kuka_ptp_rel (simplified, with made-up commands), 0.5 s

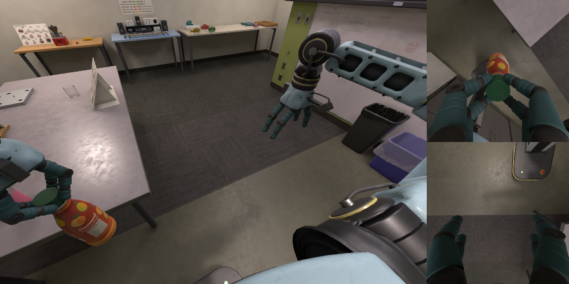R joints 12 103 4 112 -72 100 113, 373 -414 1115, 0 0 -100, 0 100 0, 112, tips 19 -66 131, 19 66 131, -19 66 131, -19 -66 131. L joints 109 55 -81 118 -68 106 26, 375 187 1147, -1 0 -100, 74 -67 -1, 16, tips 18 16 130, 19 -16 130, -19 -13 130, -19 12 130. Torso joints 722. Base. Camera 127 -36 1425, 64 -31 -71, -43 -90 0

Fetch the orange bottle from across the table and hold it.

R: PTP_REL {A1 0.08, A2 -0.03, A3 -0.05, A4 0.03, A5 -0.01, A6 0.03, A7 0.02}
L: GRIP(0.4)
SET_base({forward 0.0, left 6.9, turn_left -0.13})
